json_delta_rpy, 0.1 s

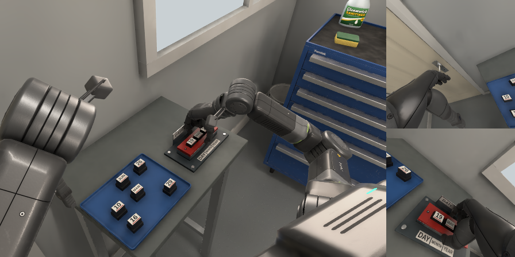R 402 -490 43, 1 -1 -100, 97 -24 1, 30, tips 15 15 124, 15 76 125, 7 45 64, -10 42 57, -22 41 52. L 518 -48 268, 0 0 -100, -100 0 0, 96, tips 15 12 123, 21 -106 124, 4 -106 125, -13 -107 122, -28 -104 102. Camera 211 113 662, 24 -69 -68, -92 -38 6

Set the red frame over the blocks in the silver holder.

{"right": {"position": {"x": 0.0, "y": 0.1, "z": 1.1}, "grip": 0.30, "thumb": {"thumb_x": 0.0, "thumb_y": -5.0, "thumb_z": 0.0}, "index": {"index_x": 0.0, "index_y": 3.0, "index_z": 0.0}}}
